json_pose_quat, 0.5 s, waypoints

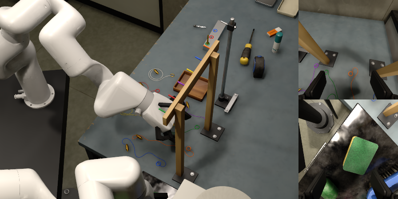R 461 -267 970, 4 5 -100, 100 9 4, 89. L 609 11 925, 72 -30 -63, -38 -93 1, 89. Camera 535 -699 2092, -2 58 -81, 100 -6 -6
{"right": {"position": [0.461, -0.267, 0.970], "rotation": [0.001, -0.675, -0.737, -0.031], "gripper": 0.089}, "left": {"position": [0.609, 0.011, 0.925], "rotation": [0.087, 0.887, -0.171, 0.420], "gripper": 0.089}}

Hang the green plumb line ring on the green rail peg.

{"left": {"position": [0.607, 0.077, 0.884], "rotation": [0.008, 0.863, -0.011, 0.506]}}
